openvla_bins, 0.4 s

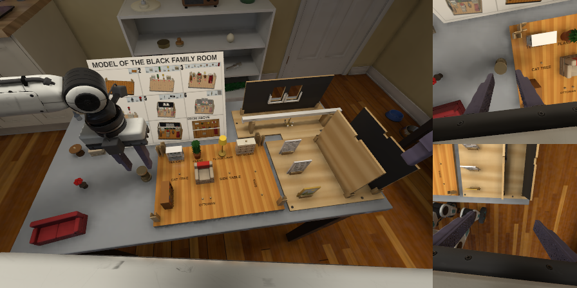R 418 22 325, 0 59 81, 100 -1 1, 128. L -224 60 526, 1 59 81, 99 -9 6, 46. Base. Head 2 54. Camera 563, 0 -59 -81

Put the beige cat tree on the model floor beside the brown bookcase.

128 128 128 128 128 128 255 121 132 144 128 128 128 92 128 128 128 128 128
